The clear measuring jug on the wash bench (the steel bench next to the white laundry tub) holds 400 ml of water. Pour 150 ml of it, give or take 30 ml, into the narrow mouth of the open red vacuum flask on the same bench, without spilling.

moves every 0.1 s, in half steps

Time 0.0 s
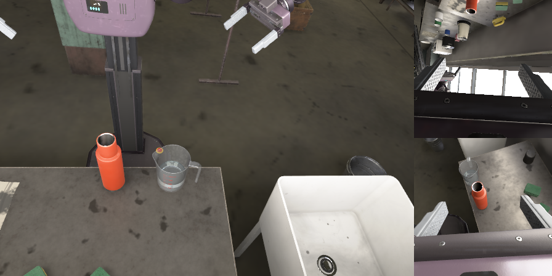C549 R406601381573568491486501401110e319581450 L539599425430551449559501419110e561590532

R498498502 L498498502
Le496486504
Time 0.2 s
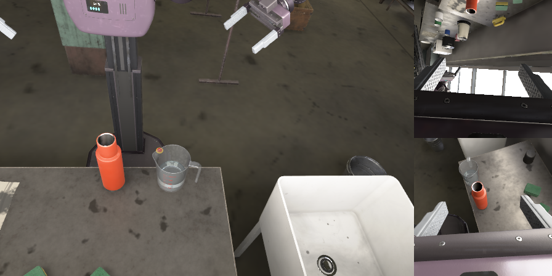C549 R406601381573568491486501401110e319581450 L539599425430551449559501419110e561590532

Le488470515
Le482460520
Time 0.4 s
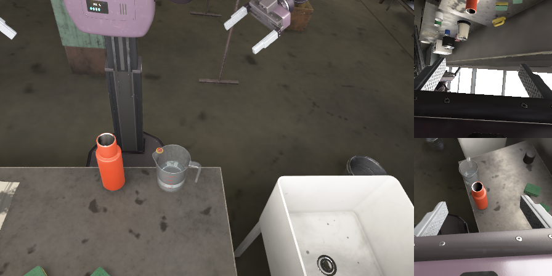C549 R406601381573568491486501401110e319581450 L539599425430551449559501419110e559587534

Le480458518
Le478454516
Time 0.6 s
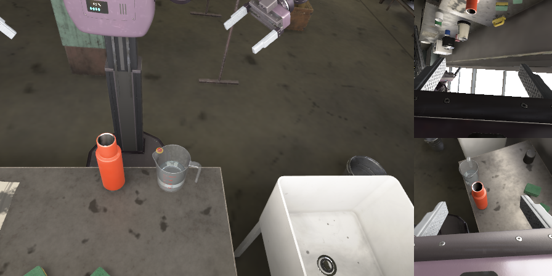C549 R406601381573568491486501401110e319581450 L539599425430551449559501419110e557582536

Le479458514
Le479460510
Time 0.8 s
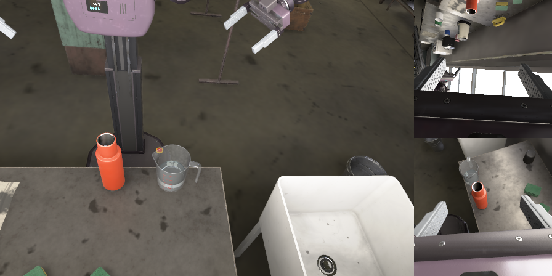C549 R406601381573568491486501401110e319581450 L539599425430551449559501419110e554577538

Le479460506
Le478460504
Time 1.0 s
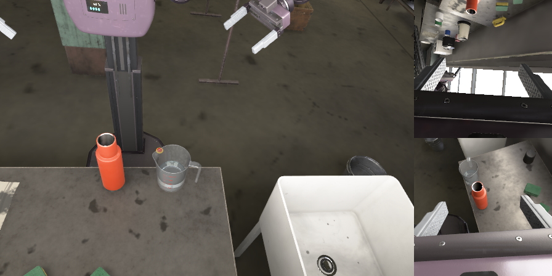C549 R406601381573568491486501401110e319581450 L539599425430551450559501419110e551573539

Le480460500
Le479458496
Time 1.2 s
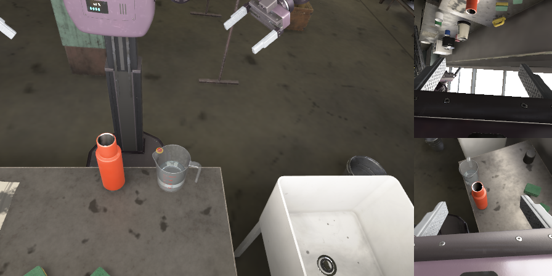C549 R406601381573568491486501401110e319581450 L539599425430551449559501419110e549568539

R498500504 Le481460492
Le483462490
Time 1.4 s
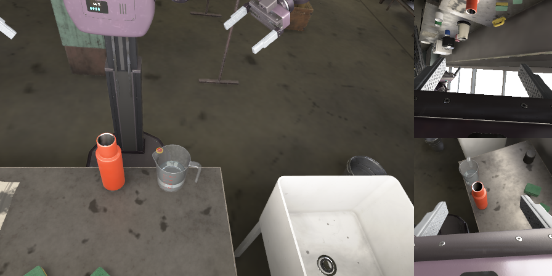C549 R406601381573568491486501401110e319581450 L539599425430551449559501419110e546563539

Le482462486
Le484462482
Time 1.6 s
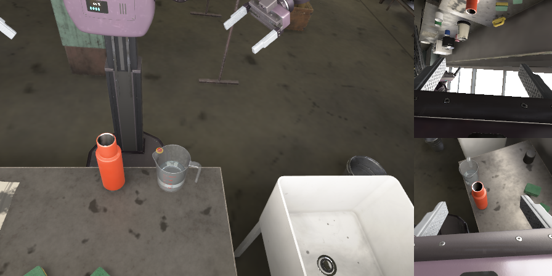C549 R406601381573568491486501401110e319581450 L539599425430551449559501419110e544559537

L498500502500500502460e488470481
L498500502503498506460e499490490
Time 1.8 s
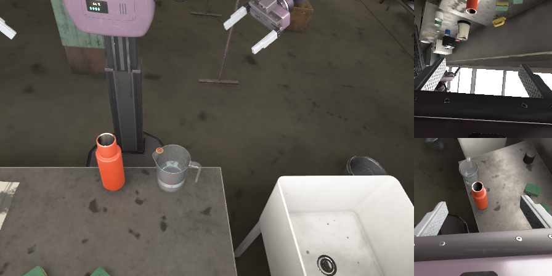C549 R406601381573568491486501401110e319581450 L538599425430551449559501419110e543555535

L498500502505494512460e508510499
L498502502510490517500
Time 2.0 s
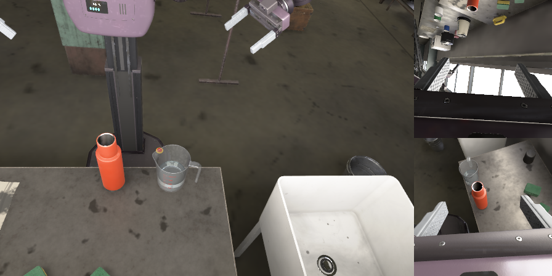C549 R406601381573568491486501401110e319581450 L538600425429548449562507422092e543556535

L496508500514488523460
L496514498517486526460
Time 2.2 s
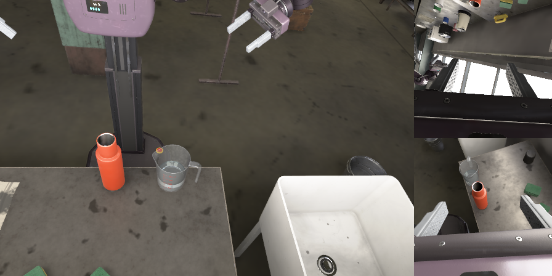C549 R406601381573568491486501401110e319582450 L538601425427544448564518425063e545559536

L494520499517484530460
L494526497517484530472
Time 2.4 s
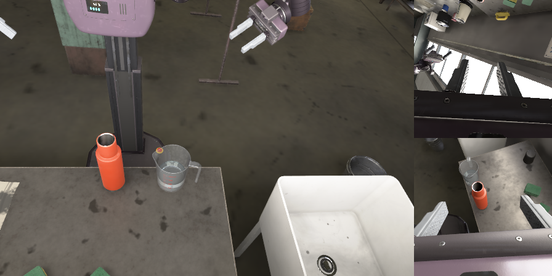C549 R406601381573568491486501401110e319581450 L538604424425539446566531431034e547563537

L493530495517484530500
L493536495517484528500
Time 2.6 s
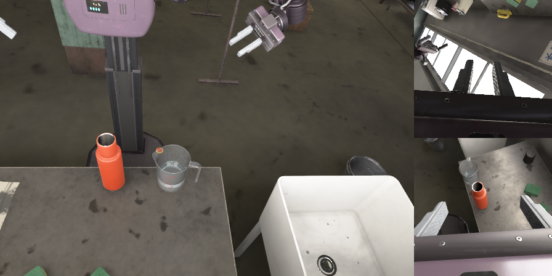C549 R406601381573568491486501401110e319581450 L537607423424534444565543438028e549566537

L492542497517486528500
L491544495517484530500
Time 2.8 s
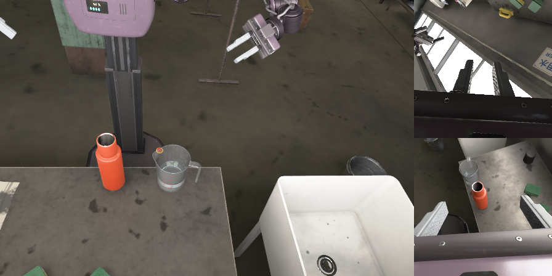C549 R406601381573568491486501401110e319581450 L536612423424529442563554445028e551569537

L491544495519484530500
L492544497519484528500
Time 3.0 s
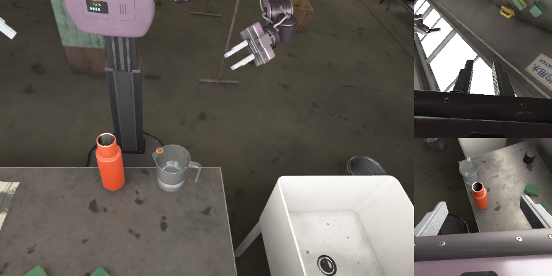C549 R406601381573568491486501401110e319581450 L536617422425525439559565453028e553573537

L492544497517484528500
L493546495517484528500e517518486
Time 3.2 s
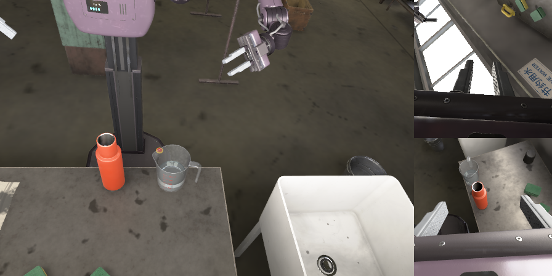C549 R406601381573568491486501401110e319581450 L535623421426520436554575461028e554575537

L493546495517484528500
L494546497519484530500
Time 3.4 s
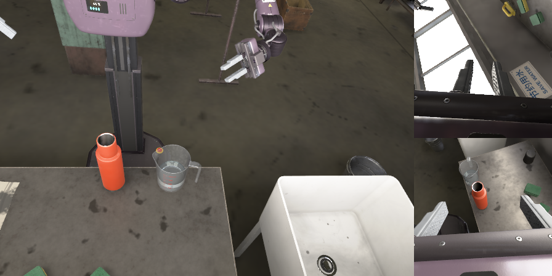C549 R406601381573568491486501401110e319581450 L534628420428516433547583470028e556577535

L494544497519486530500
L494546497517486528500
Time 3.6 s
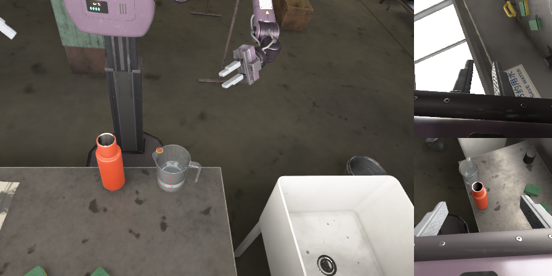C549 R406601381573568491486501401110e319581450 L534633420430513430538590478028e557580535

L494546497517484528500
L494546497517484530500
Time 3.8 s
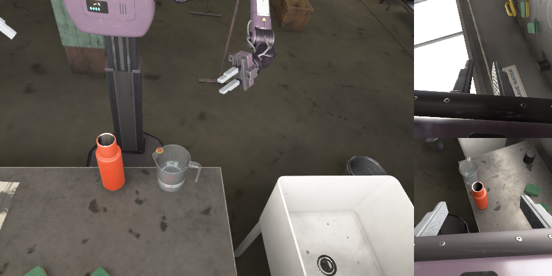C549 R406601381573568491486501401110e319581450 L533637419432511427531594485028e559583533

L494546497519484530500
L495548494519484528500
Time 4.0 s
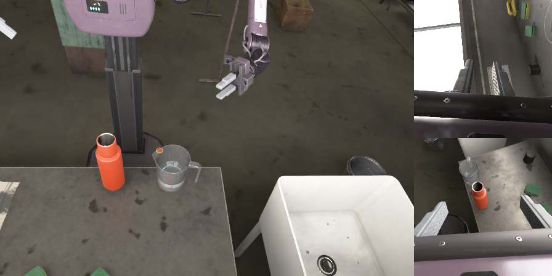C549 R406601381573568491486501401110e319581450 L533644418436508423518598495028e560585532

L495546494517484528500
L494546497517484528500
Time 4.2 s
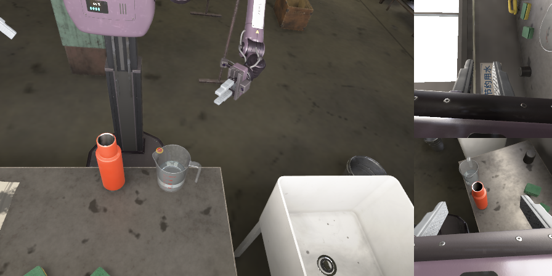C549 R406601381573568491486501401110e319581450 L532648418439506421510600501028e562588529

L494548497519484530500
L495548494519484530500
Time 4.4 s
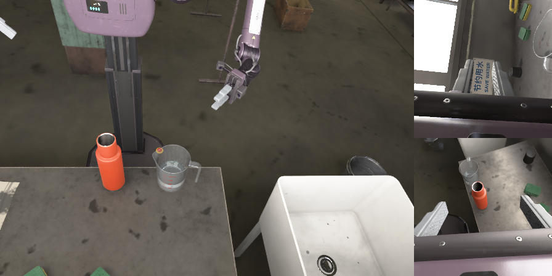C549 R406601381573568491486501401110e319581450 L532655417445505417494599510028e563591527

L495548494517484528500
L495548494517484528500
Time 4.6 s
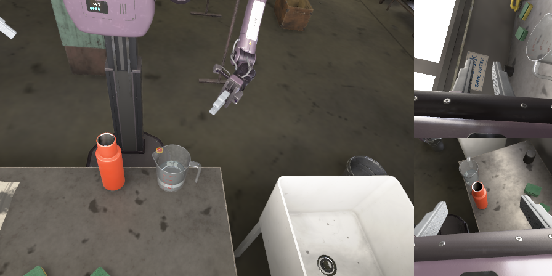C549 R406601381573568491486501401110e319581450 L531660416450505414483597516028e565593523

L495548492517484530500
L495548492517484530500
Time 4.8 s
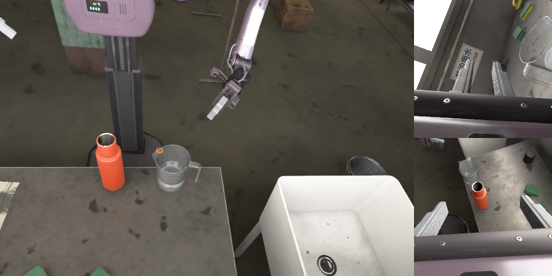C549 R406601381573568491486501401110e319581450 L531666415454505411470593521028e567596518

L495548492519484528500e514524444
L495548492519484528500e510526443
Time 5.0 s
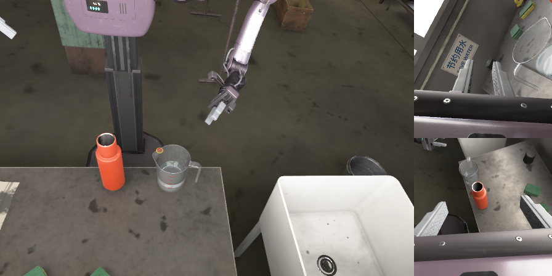C549 R406601381573568491486501401110e319581450 L531670414458506410461589524028e568599513

L495548490517484530500
L495548488517484530500
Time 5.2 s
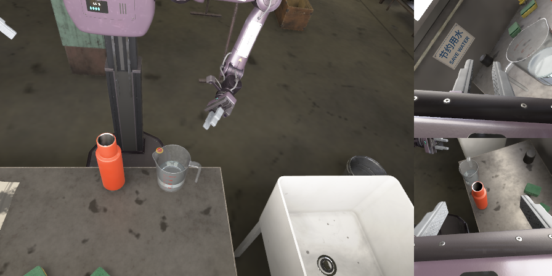C549 R406601381573568491486501401110e319581450 L530677412464508407447580528028e569602507

L495548488517484528500
L497548488519486528500e496534466
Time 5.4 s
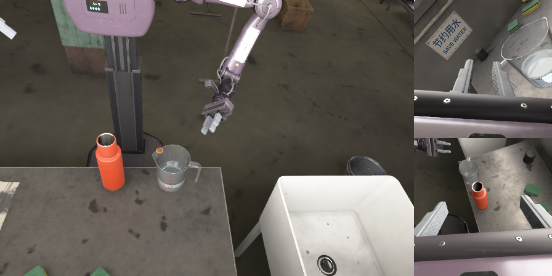C549 R406601381573568491486501401110e319581450 L530683411468511406436571530028e569606502

L497546486519484530500e495536474
L495546486519484530500e495532474
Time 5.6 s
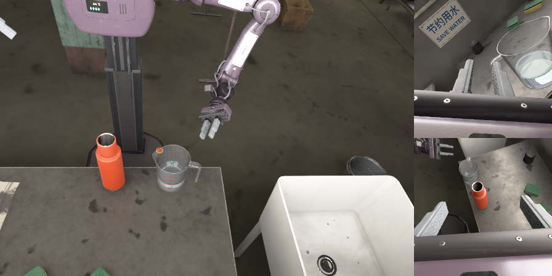C549 R406601381573568491486501401110e319581450 L530688409472514405426561530028e569610499

L496542484517484528500
L498538482517484528500
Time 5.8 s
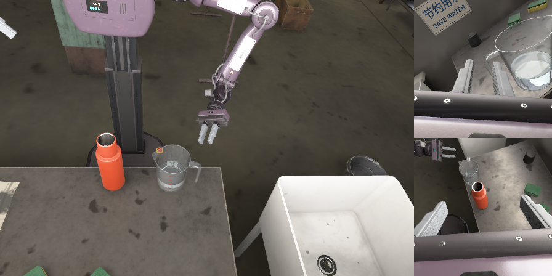C549 R406601381573568491486501401110e319581450 L529693407476517404419550529028e568613496

L498534484519484528500
L497526488519484530500
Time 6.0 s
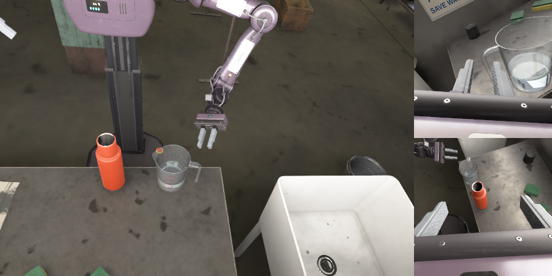C549 R406601381573568491486501401110e319581450 L529696405480522404412538527028e568615494

L497522490517486528500
L499516494517486526500
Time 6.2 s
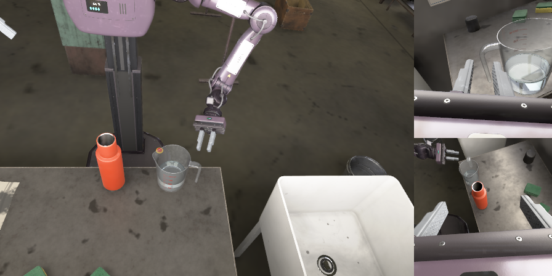C549 R406601381573568491486501401110e319581450 L529699404483526405407527524028e568616493

L500510496514488523500
L500504498510492517500
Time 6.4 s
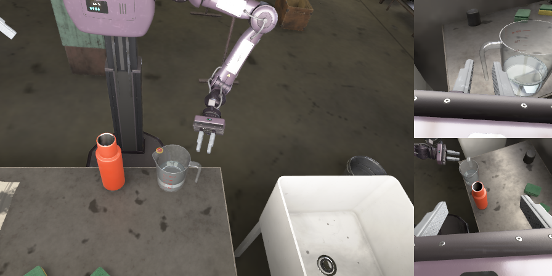C549 R406601381573568491486501401110e319581450 L529700403484529406404518521028e568615494

L500502500507494511500
hold
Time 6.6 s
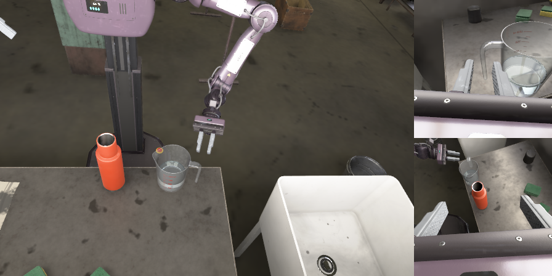C549 R406601381573568491486501401110e319581450 L529700403485531406403513520028e568615494

hold
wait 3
L498498504
